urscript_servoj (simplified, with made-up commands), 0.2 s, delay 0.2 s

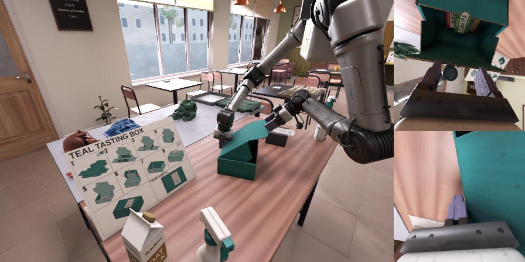R joints 43 8 -100 68 42 -61 -16, 400 12 82, 9 1 -100, -99 -7 -9, 0. L joints -24 15 -65 123 -56 -80 67, 171 20 255, 70 5 -71, -7 100 -1, 70. Torso joints 721. Base. Camera 165 884 613, 36 -82 -44, -92 -39 -3
right: servoj([0.7549, 0.1335, -1.7412, 1.1920, 0.7407, -1.0587, -0.2730])
right: rq_move(255)
left: servoj([-0.4113, 0.2641, -1.1285, 2.1436, -0.9769, -1.3972, 1.1692])
left: rq_move(65)
set_torso([0.721])
set_base([0.000, 0.000, 0.0000])

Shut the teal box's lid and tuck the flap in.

right: servoj([0.7471, 0.1297, -1.7453, 1.1852, 0.7351, -1.0528, -0.2723])
right: rq_move(254)
left: servoj([-0.3702, 0.2694, -1.0982, 1.9347, -0.9673, -1.2713, 1.3234])
set_base([0.000, 0.000, -0.0004])
